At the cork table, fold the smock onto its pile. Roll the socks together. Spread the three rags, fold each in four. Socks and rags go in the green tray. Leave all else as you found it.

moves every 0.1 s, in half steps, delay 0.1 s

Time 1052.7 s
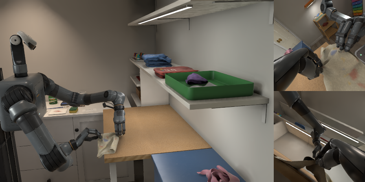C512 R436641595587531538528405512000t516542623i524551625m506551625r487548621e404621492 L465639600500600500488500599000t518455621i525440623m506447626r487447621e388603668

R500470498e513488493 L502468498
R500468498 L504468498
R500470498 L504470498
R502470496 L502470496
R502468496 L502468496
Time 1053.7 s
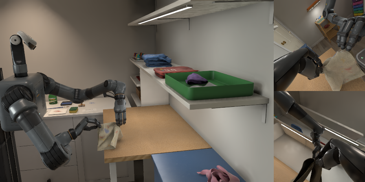C512 R436623593587531538528405512000t516542623i524551625m506551625r487548621e407616486 L466622598500600499488500599000t518455621i525440623m506447626r487447621e393597668

R501472488 L503470486
R503472486e511484485 L503472484
R503474482 L505474484
R503476480 L505476480
R504480476 L504480476
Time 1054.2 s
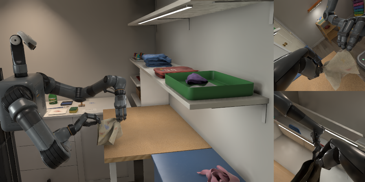C512 R437616589587531538528405512000t516542623i524551625m506551625r487548621e409613482 L467614594499600499488500599000t518455621i525440623m506447626r487447621e397594666

R504484474 L504484474
R504488472 L504488472
R504492474 L502492474
R503496478 L501496478
R503498484 L501498484
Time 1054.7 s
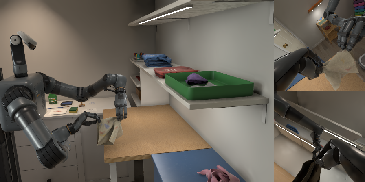C512 R438613582587531538528405512000t516542623i524551625m506551625r487548621e408608475 L468611587499600500488500599000t518455621i525440623m506447626r487447621e401593662

R501498488 L501498490
L500498494
hold
L500500500
hold
